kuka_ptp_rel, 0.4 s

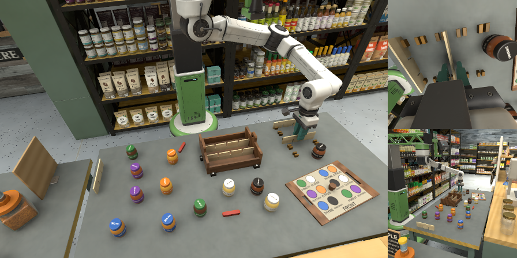R joints -98 76 105 86 -77 -75 -82, 630 379 39, 0 0 -100, 100 1 0, 22. Torso joints 507. Base. Camera 1214 -148 689, -75 9 -66, 17 98 -7

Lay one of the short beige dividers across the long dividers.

PTP_REL {A1 0.07, A2 -0.46, A3 0.14, A4 -0.38, A5 0.37, A6 0.23, A7 0.15}
GRIP(0.1)
